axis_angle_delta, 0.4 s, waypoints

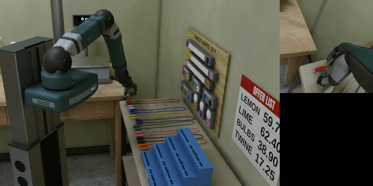R 104 591 29, -13 4 -99, 29 96 0, 20, tips 17 22 107, 17 71 107, 6 43 74. Base. Camera 879 -1002 854, -37 83 -41, 91 41 2

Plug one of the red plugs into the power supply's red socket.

position: -0.2 0.1 -3.1; rotation: -0.16 -0.55 0.82 6.9; gripper: 2.0; thumb: 0.0 -0.1 0.0; index: 0.0 0.0 0.0; middle: 0.0 0.0 -0.1
base: 0.0 0.0 0.0
